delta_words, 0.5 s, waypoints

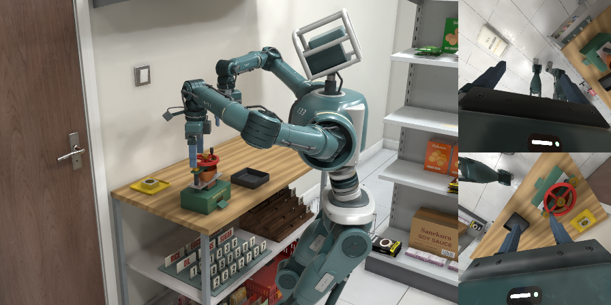R -13 564 1819, 0 100 1, -95 0 -31, 59. L -101 550 1418, 0 100 0, 11 0 99, 110. Base. Camera 904, 0 35 93, 100 0 0

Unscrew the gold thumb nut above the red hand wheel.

R left 26 down 16 near 6 tipaway 1 cw 60 tipleft 1 close 14 L right 0
